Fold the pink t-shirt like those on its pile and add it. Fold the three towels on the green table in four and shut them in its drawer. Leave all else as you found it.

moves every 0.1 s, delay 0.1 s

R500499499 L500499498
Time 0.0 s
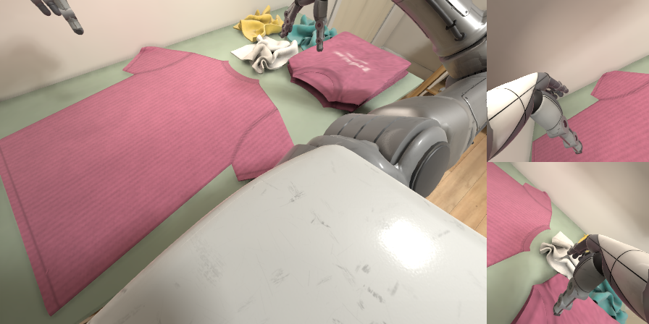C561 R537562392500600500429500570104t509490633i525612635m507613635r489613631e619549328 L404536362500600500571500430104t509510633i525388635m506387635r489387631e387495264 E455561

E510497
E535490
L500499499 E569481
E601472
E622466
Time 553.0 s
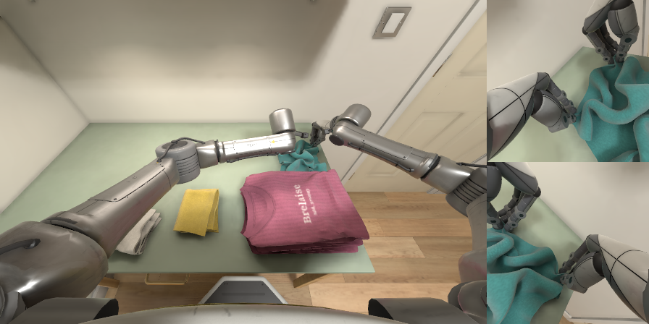C549 R577627399500600502476498597000t517538634i525552635m502551635r489548630e627573295 L537627394500600503476503403000t516464634i524450634m503450634r489450631e450581327 E500549

R500475499505500500500t504534484 L492475501505500500500t504468486
R500475499505500500500t504534485 L491475502506500500500t504468486
R501475499506500500500t504534485e506491496 L489476502506500500500t504468486e488490505
R501477498506500500500t504533485 L487477502506500500500t504468486
R502478498505500500500t504533485 L485479503505500500500t504468486
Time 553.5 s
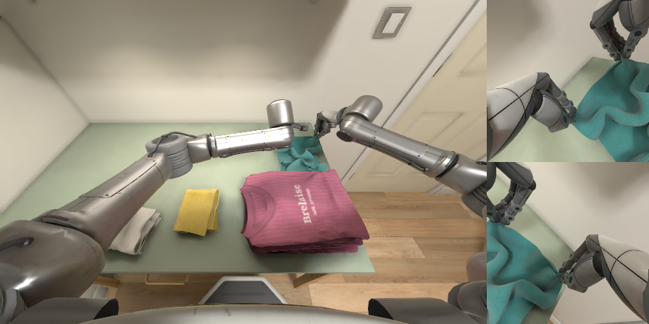C549 R578614399500599512476488596000t517539634i526553635m502551635r489548630e631569292 L533615396500599513476513404000t516464634i524450634m503450634r489450631e444577330 E500549

R501481499505500500500t504533484 L486481503504500500500t504468486
R501485499504500500500t504533484 L488484503504500500500t504468486
R500489499503500500500t504533484 L491488502t504468486
R500493499t504533485 L494493501501500500500t504468486
Rt504533485 Lt504468486
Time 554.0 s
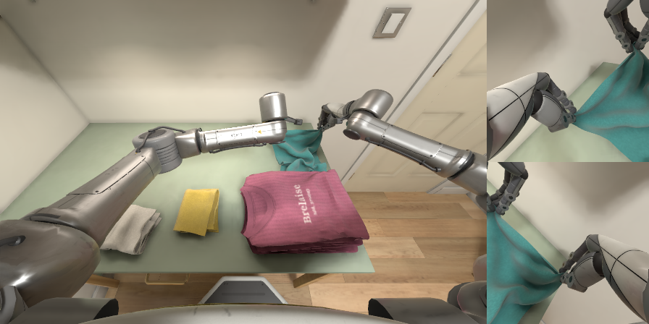C549 R579606399500598520476480595000t517539634i526553635m503551635r489548630e633567290 L527606398500598520476520405000t516464634i524450634m503450634r489450631e438574331 E500549

Rt504533484 Lt504468486
Rt504533484 Lt504468485
Rt504533484 Lt504468485
Rt504533484 Lt504468486
Rt504533484 Lt504468486
Rt504533484 Lt504468486
R499494499501500500500t504533484 L498494499502500500500t504468485
R499487499503500500500t504533484 L497487500504500500500t504468485
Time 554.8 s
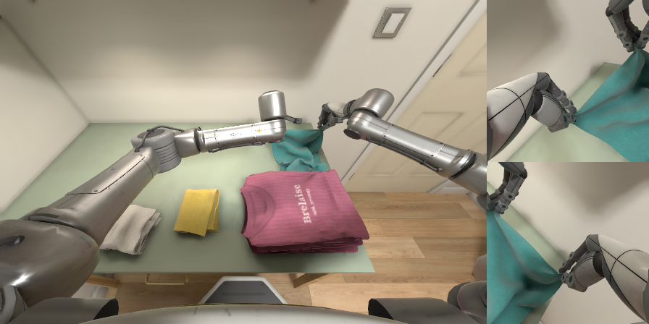C549 R579605399500598521476480595000t517540634i526553635m503551635r489548630e633566290 L526605398500598521476521405000t516464634i524450634m503450634r489450631e437574331 E500549

R498478500506500500500t504533484 L496478501506500500500t504468486
R496470501508499499500t504533484 L494471502507500500500t504468486
R495465501510499499500t504533484 L492465502509500500500t504468486e492485505
R493462501511500500500t504532484 L489463503510500500500t504468485
R492461502511500500500t504532484 L487462503511500501500t504468485
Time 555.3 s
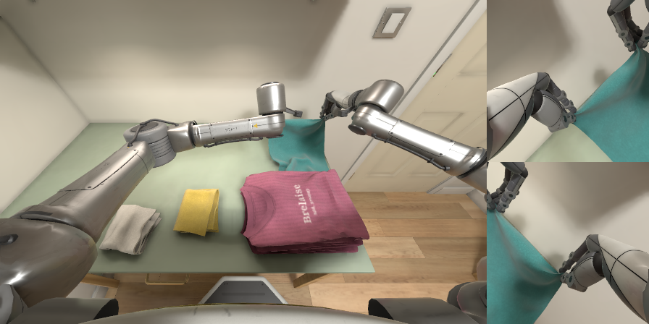C549 R577589401500594535475466591000t517540634i526554636m503551635r489548630e635564288 L523589400500594535476534409000t516463633i524449635m503450634r489450631e433568333 E500549

R490461503510500500500t504532485 L486462503510500500500t504469485
R487462502509500500500t504532485e496495508 L484462503509500500500t503469486
R484462502507500500500t504532485e495492511 L481462503507500500500t503469486
R480461502506500500500t504532485 L477461502506500500500t503469486
R476463502506500500500t504532485 L474464502505500500500t503469486e479483501
